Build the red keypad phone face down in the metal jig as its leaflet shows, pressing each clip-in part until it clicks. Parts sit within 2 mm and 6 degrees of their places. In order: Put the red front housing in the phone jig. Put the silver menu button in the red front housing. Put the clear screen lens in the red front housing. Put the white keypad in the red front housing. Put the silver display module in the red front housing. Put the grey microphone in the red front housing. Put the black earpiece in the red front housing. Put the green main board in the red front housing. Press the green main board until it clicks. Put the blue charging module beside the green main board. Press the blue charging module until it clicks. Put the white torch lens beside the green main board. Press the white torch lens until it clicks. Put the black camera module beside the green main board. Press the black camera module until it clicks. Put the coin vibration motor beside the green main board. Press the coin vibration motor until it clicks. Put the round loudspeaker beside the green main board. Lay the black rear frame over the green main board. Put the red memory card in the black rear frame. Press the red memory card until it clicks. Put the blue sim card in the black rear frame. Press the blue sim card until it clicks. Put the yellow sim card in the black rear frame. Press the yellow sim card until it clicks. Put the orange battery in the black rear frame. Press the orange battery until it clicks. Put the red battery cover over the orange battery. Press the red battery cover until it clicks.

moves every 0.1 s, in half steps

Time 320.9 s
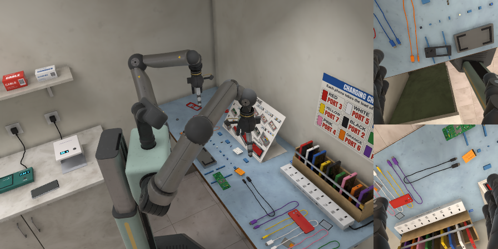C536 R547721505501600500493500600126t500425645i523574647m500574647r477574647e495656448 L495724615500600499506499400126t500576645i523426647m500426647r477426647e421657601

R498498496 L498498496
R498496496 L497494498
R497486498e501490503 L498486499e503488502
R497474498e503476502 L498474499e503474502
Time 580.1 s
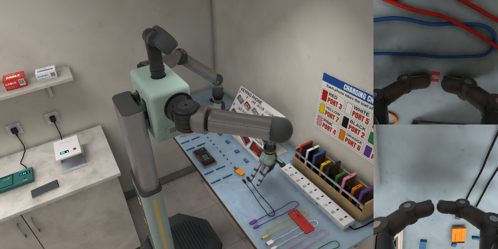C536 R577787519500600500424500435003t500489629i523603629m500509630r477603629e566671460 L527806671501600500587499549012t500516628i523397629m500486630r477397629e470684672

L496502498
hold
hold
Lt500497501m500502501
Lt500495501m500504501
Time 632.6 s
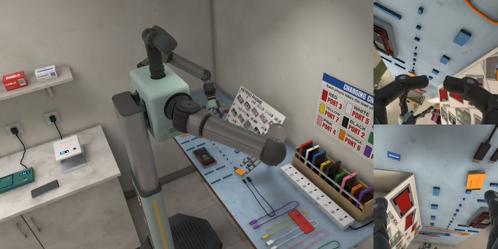C536 R569781538486592538417510446126t500424645i523602629m500573647r477599633e558683444 L520781632511578438576533556017t500518629i523398629m500484630r477397629e447681680

R501512507460510499500 L473508619540518501500
R499510506460510499500 L474510620540518501500
R499512506461510497500 L480510618540518501500
R501516507461510497500 L483510620542518502500
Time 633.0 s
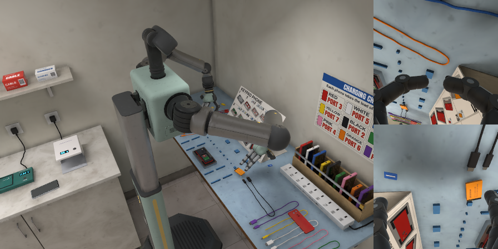C536 R570784539489599510412495452126t500424645i523602629m500573647r477599633e566683463 L515784659505592462583517553017t500518629i523398629m500484630r477397629e447675680

R501518507467510498500 L486510620542516502500e521476495
R501522507479506498500 L491508618540516501500
R500526504488502498500 L496510614540516501500
R501526503 L501514605538516500500
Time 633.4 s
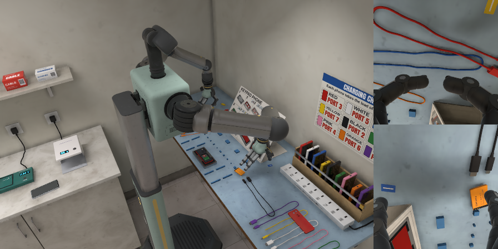C536 R570789541491599496411490456126t500424645i523602629m500573647r477599633e569685478 L513787685502599490589503546017t500518629i523398629m500484630r477397629e450671680

R502524505 L505516593531512501500e526518494
R502524505 L506522574518506500500
R503518504 L509526559
L515528556
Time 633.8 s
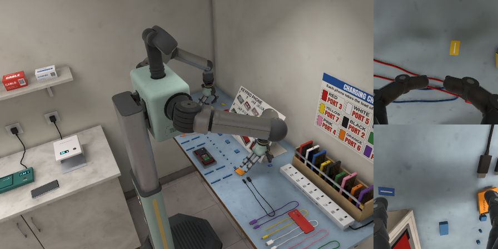C536 R571794542491599496411490456126t500424645i523602629m500573647r477599633e569688481 L515793701501600500591499542017t500518629i523398629m500484630r477397629e455676679

R498500499500502500500 L517528548
L518528543
L512520529503502499500
L505508512
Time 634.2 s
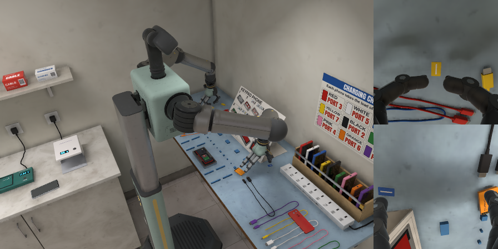C536 R571794543491599495410490457126t500424645i523602629m500573647r477599633e569688481 L518799709501600500591499542017t500518629i523398629m500484630r477397629e465682675

R499498497
hold
hold
hold
hold
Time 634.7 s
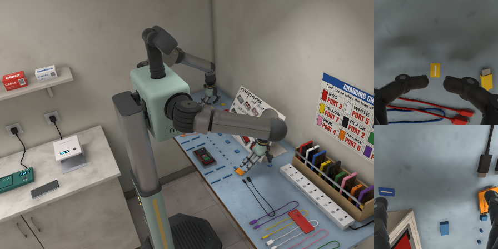C536 R571794542491599496410490457126t500424645i523602629m500573647r477599633e569688481 L518799710502600501591498542017t500518629i523398629m500484630r477397629e465682675

hold
R500500496 L498496495
L499496493
hold
hold
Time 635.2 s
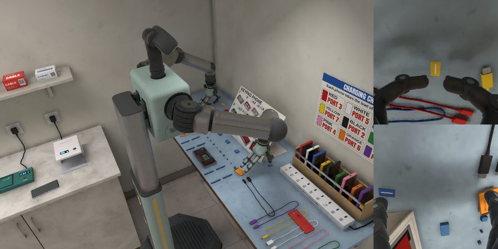C536 R571794542491599496410490457126t500424645i523602629m500573647r477599633e569688481 L518799709502600501591498542017t500518629i523398629m500484630r477397629e465682675

hold
R499510497
R500520496
R500520496
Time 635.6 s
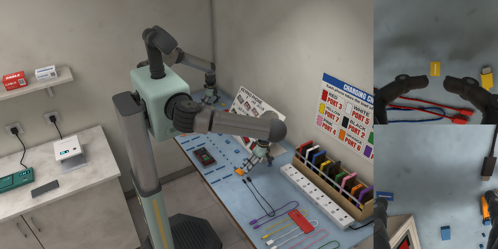C536 R571797542490599496410489457126t500424645i523602629m500573647r477599633e568689481 L518799709502600501591498542017t500518629i523398629m500484630r477397629e465682675

R501516498
R498516499
R496514498
hold
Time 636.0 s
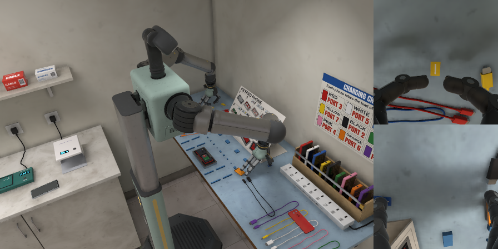C536 R571800542491600496410490457126t500423645i523602629m500573647r477599633e568691482 L518799709502600501591498542017t500518629i523398629m500484630r477397629e465682675

Rt500501500
R499502497
hold
R498502495t500502500
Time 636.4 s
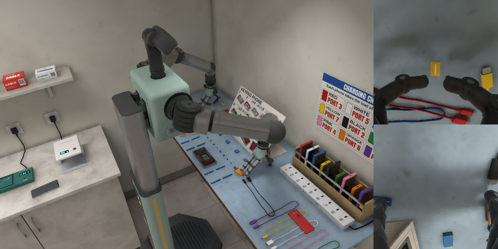C536 R571800542492600496410491457126t500423644i523602629m500573647r477599633e568691482 L518799709502600501591498542017t500518629i523398629m500484630r477397629e465682675

R495502488
R490502481t500502501e500496496
R487500473
R486500467
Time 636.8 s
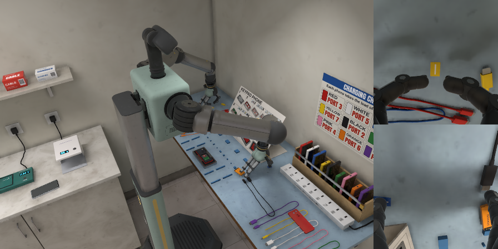C536 R570800538491600496410491457126t500423644i523602629m500573647r477599633e568690479 L518799709502600501591498542017t500518629i523398629m500484630r477397629e465682675

R485502465t500503502
R486502467t500504502
R487500473
R491500479
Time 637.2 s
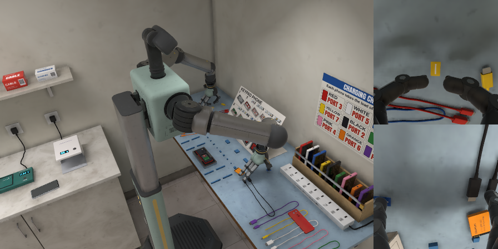C536 R567800533492600496410491457126t500423645i523602629m500573647r477599633e567690473 L518799709502600501591498542017t500518629i523398629m500484630r477397629e465682675

Rt500504502
R497502494
Rt500504501
Rt500504501
R497500496
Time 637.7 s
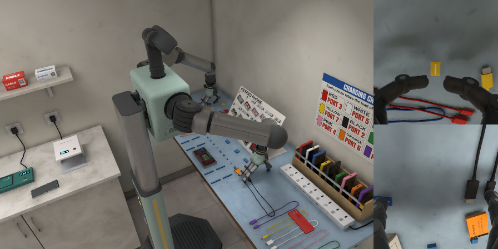C536 R567800532492600496410491457126t500425645i523602629m500573647r477599633e567690472 L518799709502600501591498542017t500518629i523398629m500484630r477397629e465682675

R497490496
R501480498t500504501m500499500
R508482502t500505500m500495500
R513488505t500507499m500492499
